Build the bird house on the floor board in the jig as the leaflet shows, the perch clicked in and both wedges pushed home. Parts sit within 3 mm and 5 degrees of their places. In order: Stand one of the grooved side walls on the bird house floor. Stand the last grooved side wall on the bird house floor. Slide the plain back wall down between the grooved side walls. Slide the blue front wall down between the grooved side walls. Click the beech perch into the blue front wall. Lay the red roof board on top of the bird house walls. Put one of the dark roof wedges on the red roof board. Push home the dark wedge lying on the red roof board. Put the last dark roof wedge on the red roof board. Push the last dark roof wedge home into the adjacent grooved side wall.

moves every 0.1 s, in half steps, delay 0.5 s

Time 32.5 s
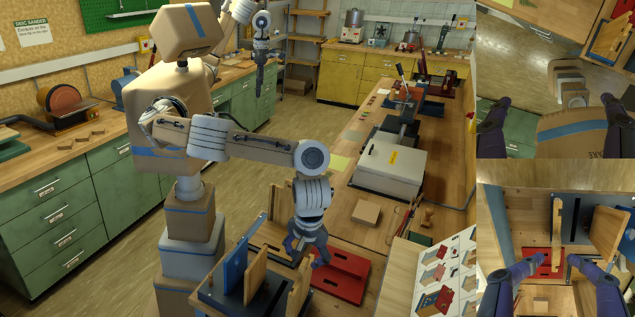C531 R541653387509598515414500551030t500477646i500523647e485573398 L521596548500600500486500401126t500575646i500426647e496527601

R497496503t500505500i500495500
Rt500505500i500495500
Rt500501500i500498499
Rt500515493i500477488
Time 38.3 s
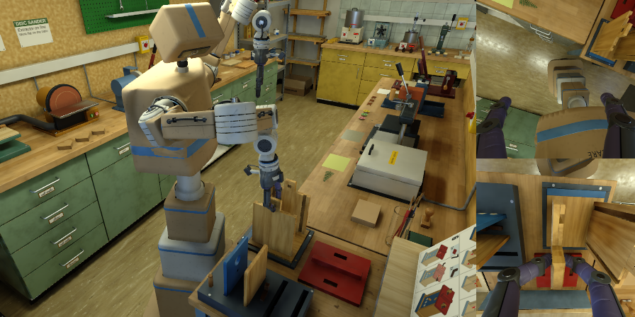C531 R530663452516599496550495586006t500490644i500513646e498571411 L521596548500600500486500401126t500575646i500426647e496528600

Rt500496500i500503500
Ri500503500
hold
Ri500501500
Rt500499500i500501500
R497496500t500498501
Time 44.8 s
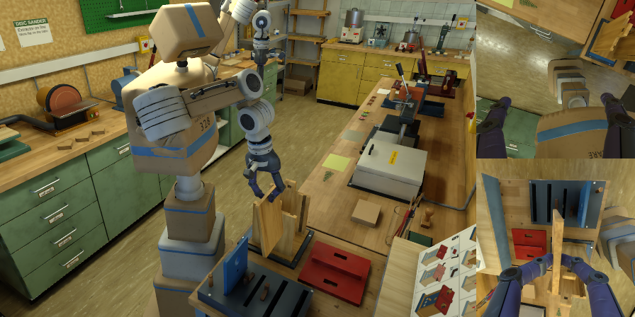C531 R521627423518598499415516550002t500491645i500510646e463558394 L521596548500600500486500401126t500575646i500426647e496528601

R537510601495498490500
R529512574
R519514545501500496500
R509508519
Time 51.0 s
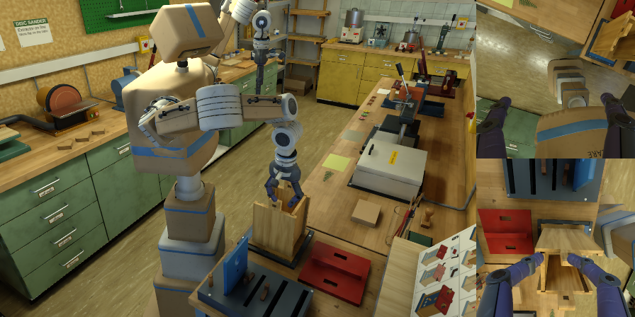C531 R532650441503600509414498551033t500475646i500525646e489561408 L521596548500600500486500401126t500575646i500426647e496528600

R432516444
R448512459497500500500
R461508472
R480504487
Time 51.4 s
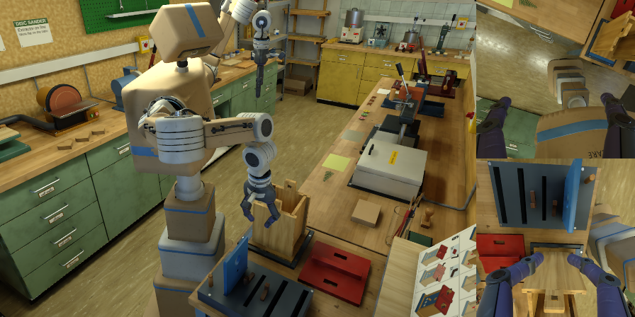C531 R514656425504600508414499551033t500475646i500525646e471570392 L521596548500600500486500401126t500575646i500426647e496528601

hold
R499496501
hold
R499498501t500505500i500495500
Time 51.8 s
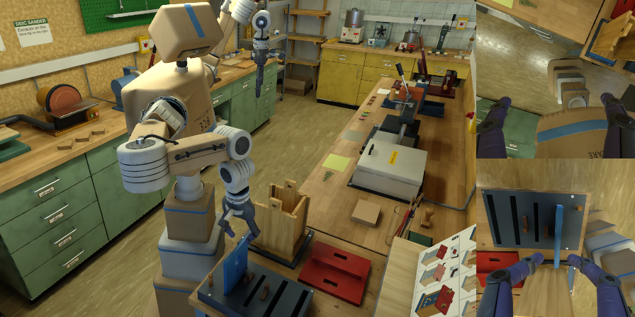C531 R501659414505600508414500551033t500475646i500525646e454581384 L521596548500600500486500401126t500575646i500426647e496528601

R497508503
R496520502
R497530500500502500500t500505500i500495500
R499536501i500496500
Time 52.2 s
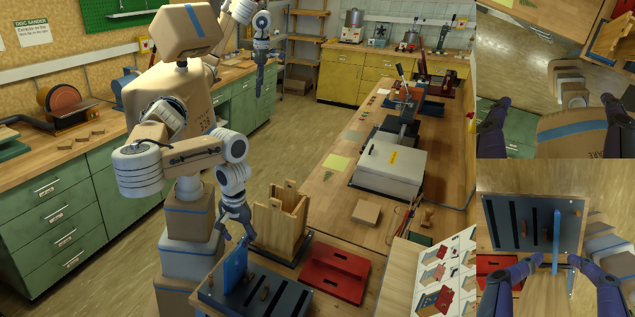C531 R500660412504600507414500551033t500475646i500525646e451583384 L521596548500600500486500401126t500575646i500426647e496528601

R499532501t500504500i500495500
R499526501t500505500i500495500
R499512501i500495500
R497502503t500505500i500495500
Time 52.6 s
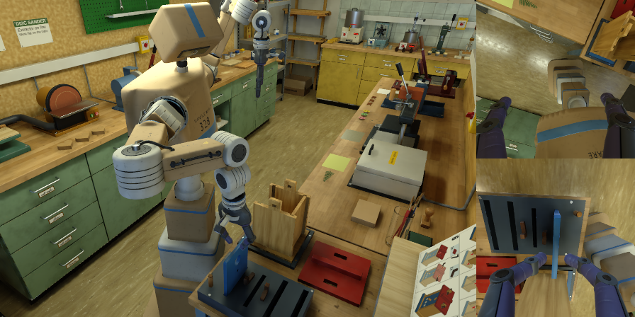C531 R499663412504600507414500551024t500480646i500520646e451584384 L521596548500600500486500401126t500575646i500426647e496528601

Rt500505500i500495500
Rt500505500i500495500
Rt500508496i500487494
Rt500522487i500466479
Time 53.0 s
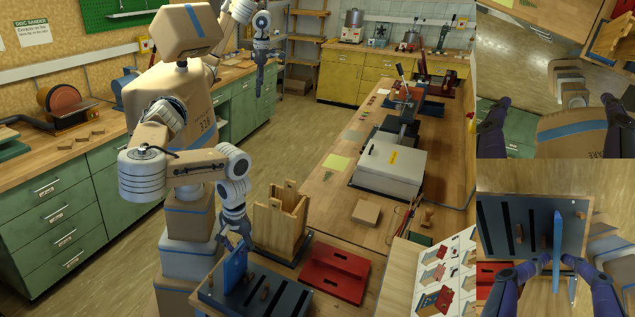C531 R500670412504600507414499552013t500485646i500515646e452586383 L521596548500600500486500401126t500575646i500426647e496528601

R499494501t500534475i500452459
R499478501t500535473i500451456
R499456504501500501500t500535474
R502428510t500534475i500451457
R508402518503500506500e513442509
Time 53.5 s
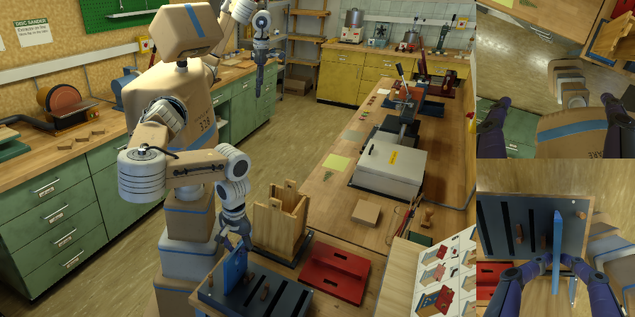C531 R499670412504600507414500552006t500489646i500512647e452586383 L521596548500600500486500401126t500575646i500426647e496528601

R518390533506500511500e538412524
R529388549511500518500e556400536
R532388560512498522500e565402547
R536390564514498524500e567398563
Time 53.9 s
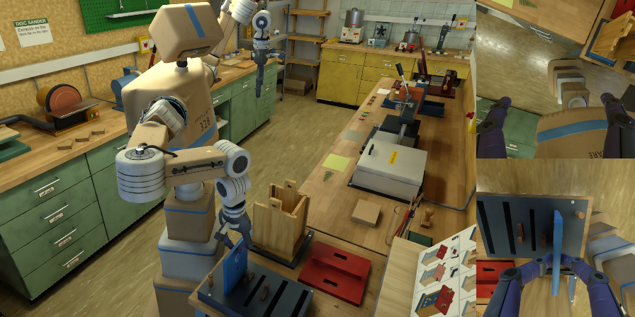C531 R499666412504600508414499552002t500491644i500510646e451585383 L521596548500600500486500401126t500575646i500426647e496528601

R538398568513498521500e564400578
R544410573513500521500e567412590
R558436584512500519500e580434596
R570468595510500515500e592466594
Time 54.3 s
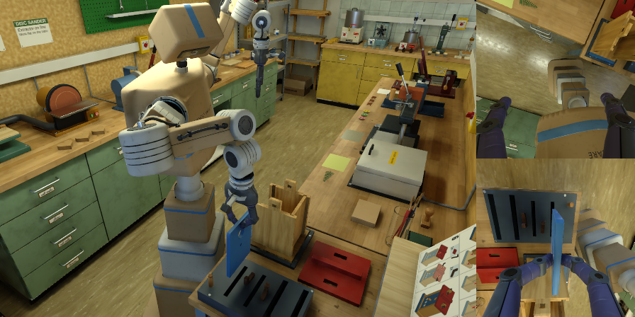C531 R503646418497599512415491551002t500492644i500511646e458571388 L521596548500600500486500401126t500575646i500426647e496528601

R577492599509500514500e595494591
R576506598509500511500
R574512594507500510500
R564512584507500507500t500533476i500450456
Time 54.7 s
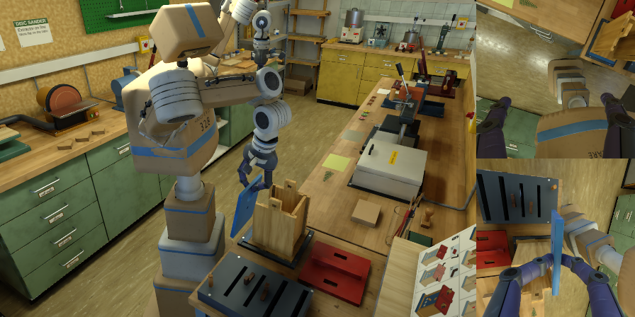C531 R511625432482596521417474549002t500492644i500511646e471550403 L521596548500600500486500401126t500575646i500426647e496528600

R545514564504500504500
R524516542
R509510519
R500502506
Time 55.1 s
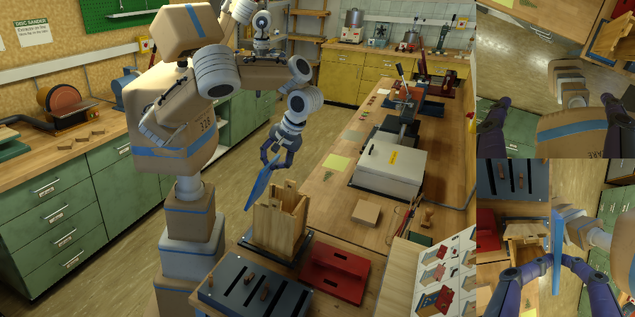C531 R526622451471592526420462547002t500492644i500511646e490546423 L521596548500600500486500401126t500575646i500426647e496528600

hold
hold
hold
hold
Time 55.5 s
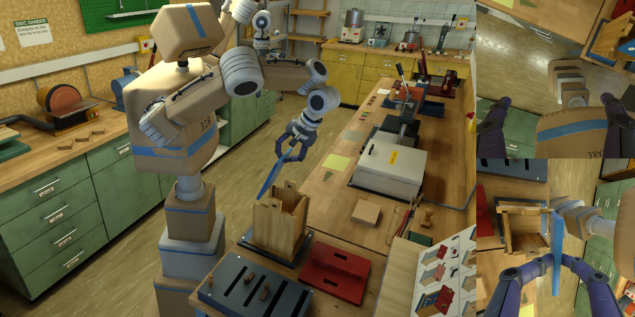C531 R537625465467590528422457545002t500492644i500511646e501551437 L521596549500600500486500401126t500575646i500426647e496528600

hold
R496498499
hold
hold
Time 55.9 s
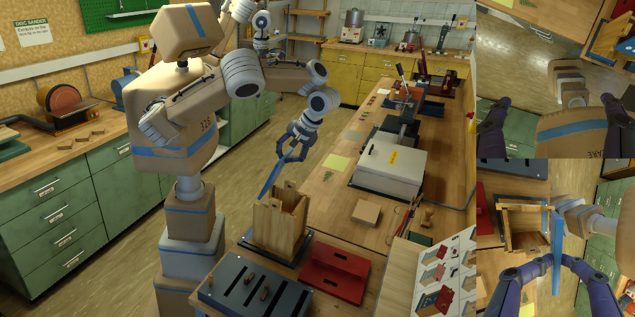C531 R537625466468590529422457545002t500492644i500511646e502552437 L521596548500600500486500401126t500575646i500426647e496528601

R496498502
hold
R496502502
R499506501500502500500
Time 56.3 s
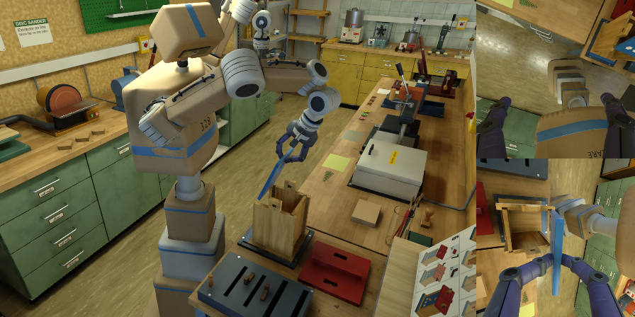C531 R537625466468590529422457545002t500492644i500511646e502552437 L521596548500600500486500401126t500575646i500426647e496528600

R500510500
R500508500
R499504499
R501500499
R499500499500500497500
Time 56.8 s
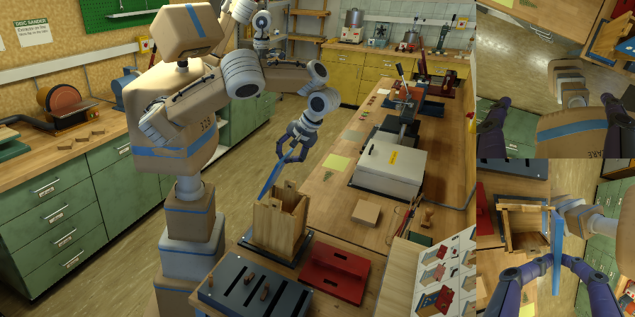C531 R537626465468590529422457545002t500492644i500511646e502552436 L521596548500600500486500401126t500575646i500426647e496528600

R492502506498500496500t500533477i500450455
R489502506497500494500
hold
hold
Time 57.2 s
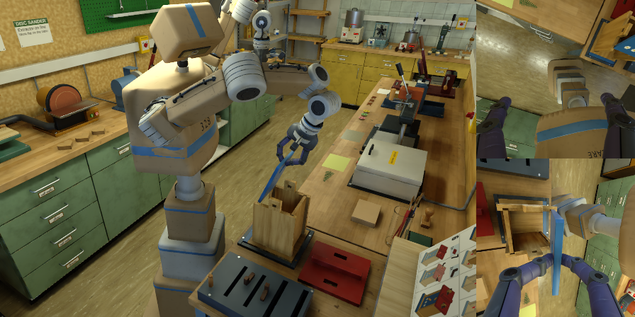C531 R538628465468590529422457546002t500492644i500511646e502553436 L521596548500600500486500401126t500575646i500426647e496528600

R496498502
hold
R489496506497500497500
R476494514492500488500
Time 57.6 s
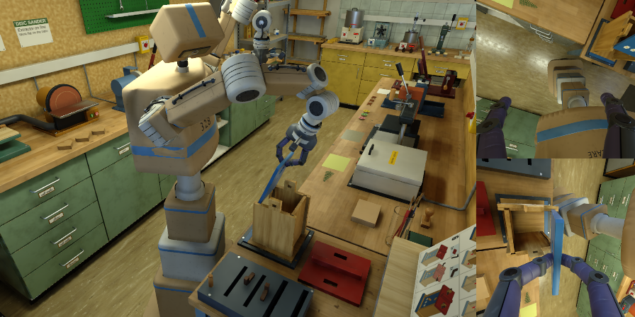C531 R538629465470591528421460546002t500492644i500510646e502553433 L521596548500600500486500401126t500575646i500426647e496528600

R461496521486500476500
R446498529480500468500
R446516532480500468500
R457542526486500474500
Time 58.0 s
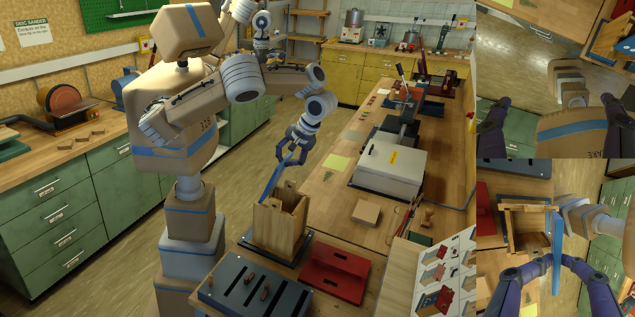C531 R537629465471591528421460547002t500492644i500510646e501553433 L521596548500600500486500401126t500575646i500426647e496528600

R477564516492500485500
R490578507
R496584502499500499500
R496586502e530546500
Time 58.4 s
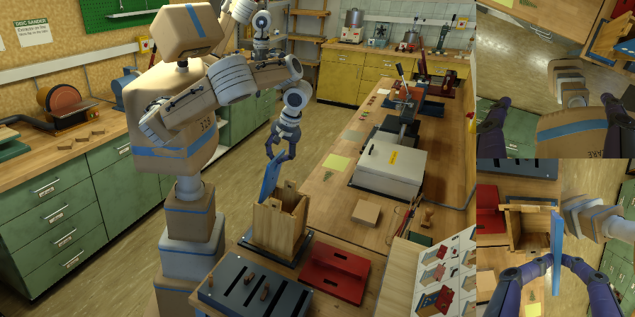C531 R530629470487598517416480550002t500492644i500511646e496551424 L521596548500600500486500401126t500575646i500426647e496528601

R496582502501500499500e527546500
R496580502e525550499
R497566500e521544501
R497550500
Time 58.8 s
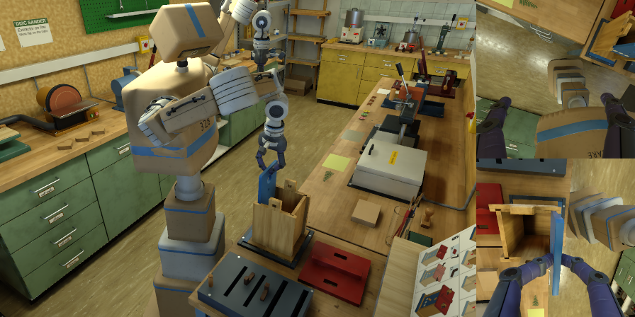C531 R526643472497599512414491551002t500492644i500510646e497556421 L521596548500600500486500401126t500575646i500426647e496528600

R499532501
R497520500
R497512500t500533478i500450454
hold
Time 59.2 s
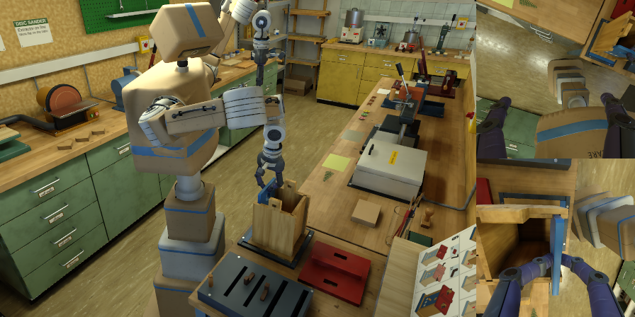C531 R526661472497599512414491551002t500492644i500510646e503566421 L521596548500600500486500401126t500575646i500426647e496527601

hold
hold
R499500501t500526485i500458469
Rt500509496i500483493
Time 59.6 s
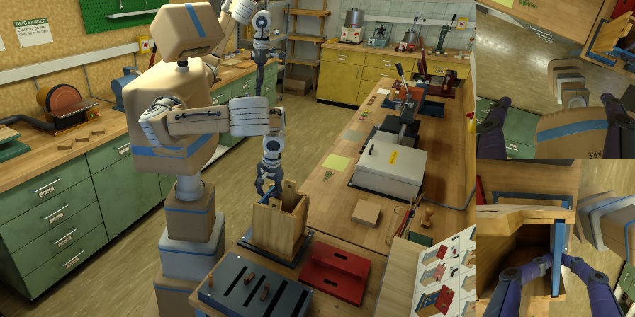C531 R526668472497599512414491551002t500492644i500511646e505572421 L521596548500600500486500401126t500575646i500426647e496527601

Rt500499500i500501500
Rt500497500i500503500
Rt500497500i500503500
hold
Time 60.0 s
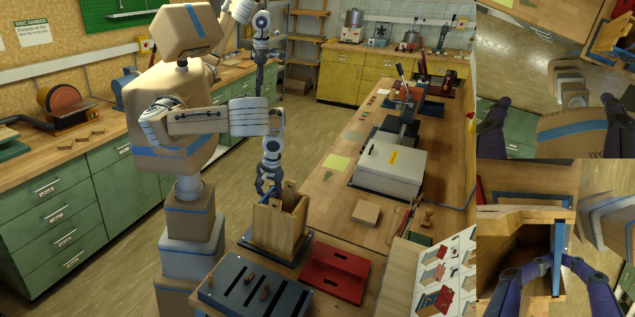C531 R526668472497599513414491551002t500492644i500511646e506572421 L521596548500600500486500401126t500575646i500426647e496527600

hold
Rt500498500i500501500
Rt500497501i500501500
R499494501t500497501
Rt500497501i500501500
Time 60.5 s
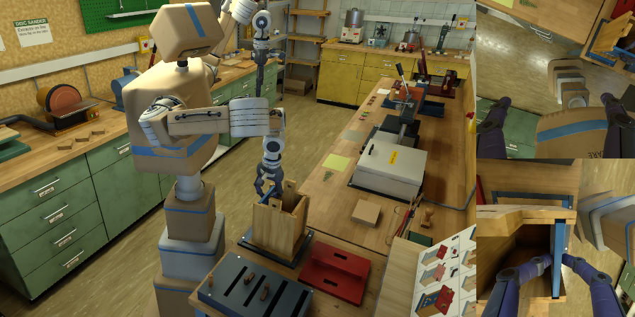C531 R526668472497599512414491551010t500488645i500514646e506572421 L521596548500600500486500401126t500575646i500426647e496527600

Ri500501500
hold
hold
R497480500t500489500i500511500 Lt500488500i500512500
R497458500
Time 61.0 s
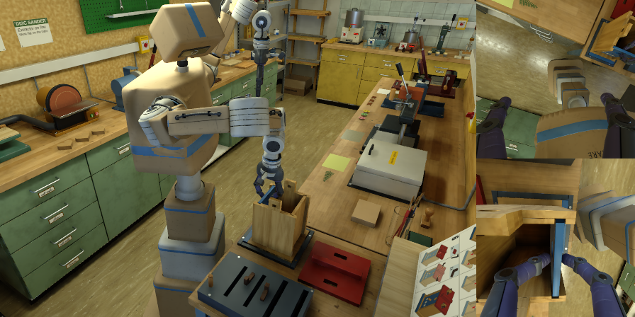C531 R526668472497599512414491551014t500485645i500515646e506572421 L521596548500600500486500401126t500575646i500426647e496527601

R496430502 Lt500489500i500511500
R496412499501502501500t500497500 Lt500493499i500510499
R491416489502514510500 Lt500494500i500511500
R484434479505530518500 Lt500495500i500511500
R479468470507542525500e475496471 Lt500494500i500512500
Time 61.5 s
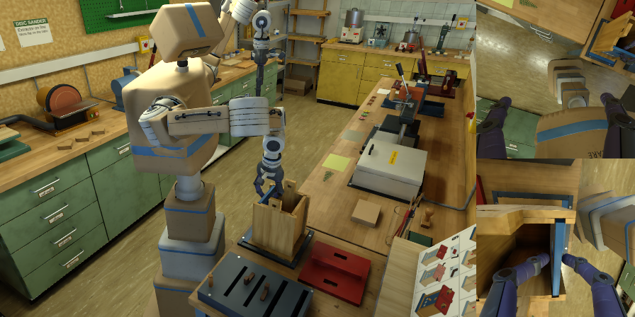C531 R526667472497599512414491551020t500481646i500518646e505571421 L521596548500600500486500401126t500572646i500429647e496527601

R476494461508548529500 Lt500493500i500512500
R475510460508550532500 Lt500492500i500512500
R473516461508552532500 Lt500492500i500512500
R473518461510552531500 Lt500492500i500512500
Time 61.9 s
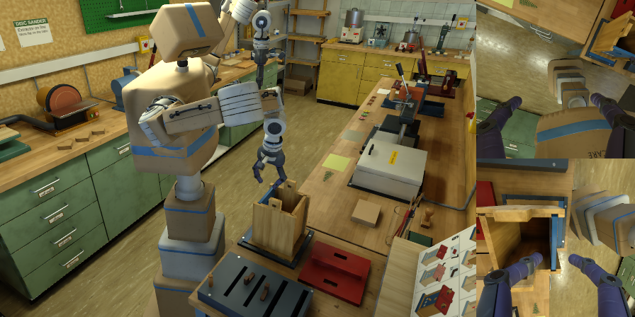C531 R525651471496599513416489554037t500473646i500527646e500563419 L521596548500600500486500401098t500559646i500444647e496527601

R472518460508552529500 Lt500492500i500512500
R472516460508550529500 Lt500492500i500512500
R472516463508550532500 Lt500489500i500505500
R472518463508550532500 Lt500488500i500505500
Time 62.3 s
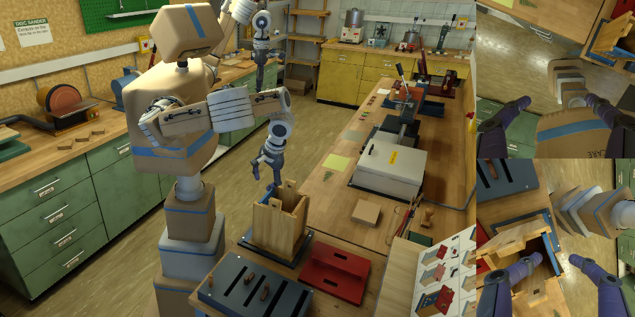C531 R521648464483596523442471576038t500473646i500527646e495565411 L521596548500600500486500401076t500551646i500458647e496528600

R473518461508550529500 Lt500488500i500503500
R472518460508550529500e456530465 Lt500497499i500507498
R469520457508550529500e452530466 Lt500485495i500526491
R467522456508550529500e449534469 Lt500495499i500506499
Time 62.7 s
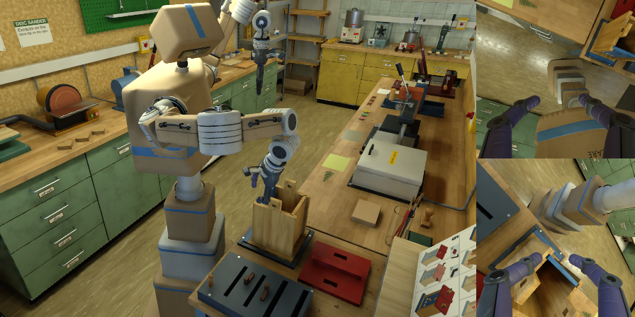C531 R515652456473589537481457588038t500473646i500527646e489573401 L521596548500600500486500401053t500541646i500471647e496528600

R466524454508550529500e447536472 Lt500484496i500517493
R466526452508552532500e448532476 Lt500503502i500486504
R463530449508550532500e451530479 Lt500504502
R460534443508550529500e447526483
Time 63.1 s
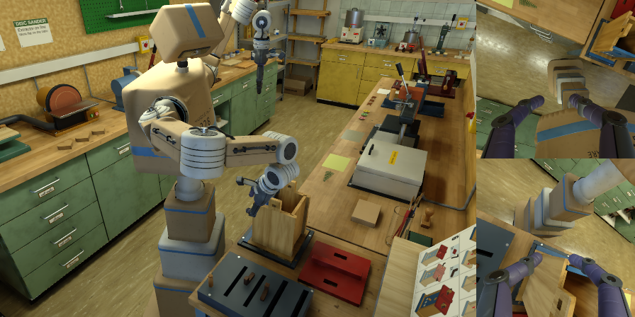C531 R510656447471579553524452584038t500473646i500527646e480581393 L521596548500600500486500401034t500528646i500477647e496528601

R455538439508550529500e449528485
R452546431508550529500e456534492
R449552425508550529500
R446556420507550531500
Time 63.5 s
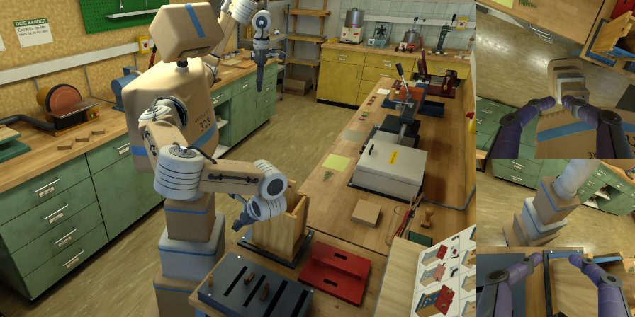C531 R503661438477570568562457565038t500473646i500527646e468588387 L521596548500600500486500401008t500516643i500492642e496528601

R443558417507550531500
R446554423507546528500
R452548431507540525500
R463534449505530518500
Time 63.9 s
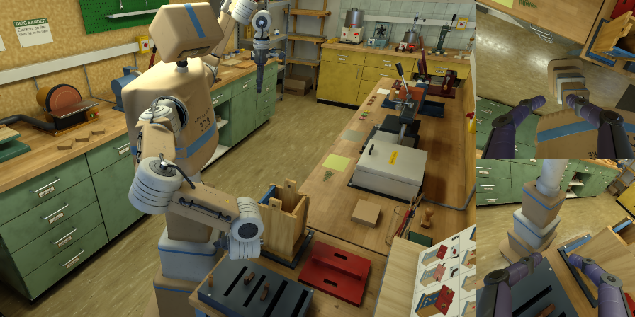C531 R495670425490561579589470535038t500473646i500527646e457594384 L521596548500600500486500401029t500523646i500477646e496528601

R475522468502520513500
R487510485500512506500
R496502496499504501500
hold
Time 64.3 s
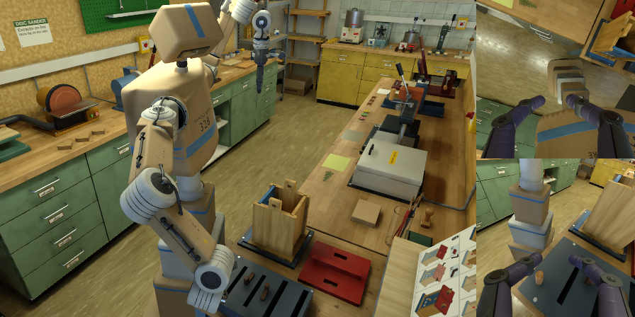C531 R484682407506555583600490500038t500473646i500527646e454600384 L521596548500600500486500401029t500523646i500477646e496528601

hold
R499496504
hold
R499502510
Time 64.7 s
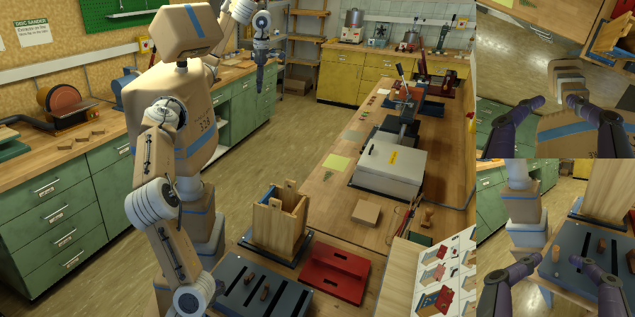C531 R479687399514554583599500483038t500473646i500527646e455606384 L521596548500600500486500401029t500523646i500477646e496528601

R501514520499502499500
R501524528
R500528533
R502526530
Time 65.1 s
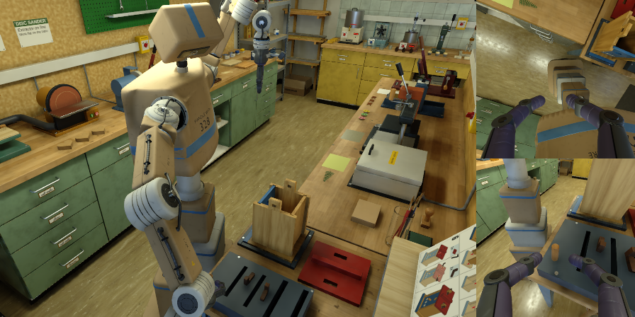C531 R479688399514554583599500483038t500473646i500527646e455606384 L521596548500600500486500401029t500523646i500477646e496528601

R502520524
R502510515499502499500
hold
R497498503
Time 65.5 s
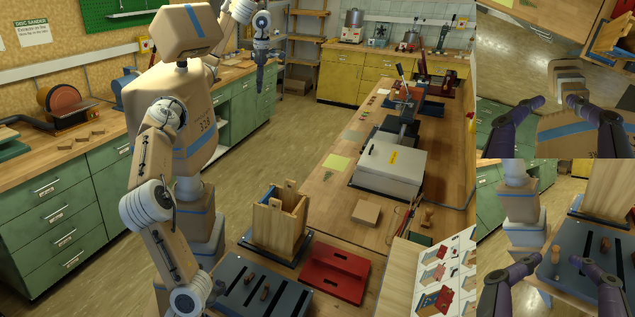C531 R479692403515554583598500482038t500473646i500527646e452607384 L521596548500600500486500401029t500523646i500477646e496528601

hold
hold
hold
hold
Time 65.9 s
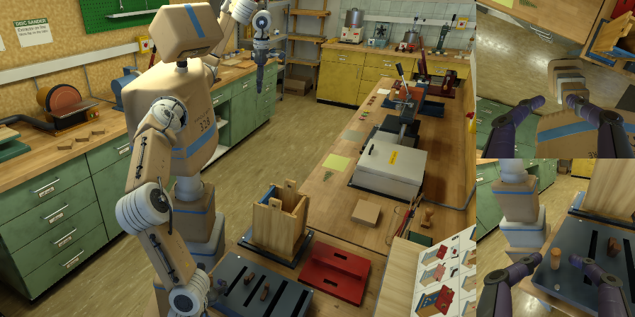C531 R480696406516555582598500482038t500473646i500527646e450609384 L521596548500600500486500401029t500523646i500477646e496528601

R499498504
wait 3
Rt500504500i500495500
R496496502
Rt500504500
Rt500504500i500495500
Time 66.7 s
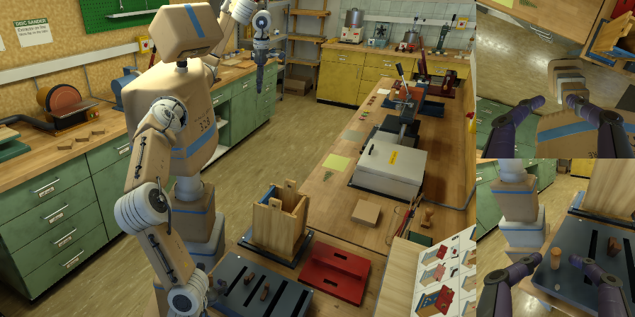C531 R480696406516555582598499482038t500473646i500527646e449609384 L521596548500600500486500401029t500523646i500477646e496528601

Rt500504500i500495500
Rt500504500
Rt500504500i500495500
Rt500504500i500495500
Rt500504500i500495500
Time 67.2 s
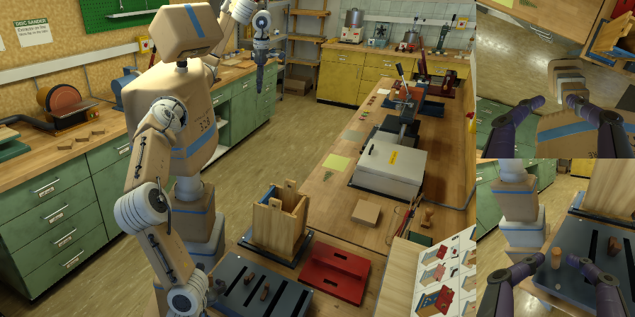C531 R480696406516555582598499482029t500477646i500522646e449608384 L521596548500600500486500401029t500523646i500477646e496528601

Rt500504500i500495500
Rt500504500i500495500
Rt500499500i500499500
Rt500504498i500492497
